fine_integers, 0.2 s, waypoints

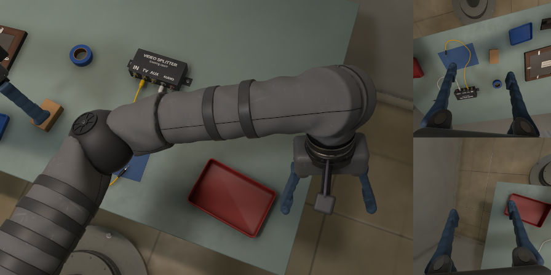R 447 -622 248, -28 -30 -91, -31 93 -21, 124. L 460 -2 230, 1 0 -100, 38 92 0, 124. Camera 294 -475 893, 29 13 -95, 33 -94 -3
44740,-62197,24827,3862,-27568,3803,12400,45994,-185,22963,6096,30687,-27,12400

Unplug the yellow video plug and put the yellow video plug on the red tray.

45135,-62407,24778,6263,-23703,6549,12400,44357,3795,22963,5172,30937,32,12400
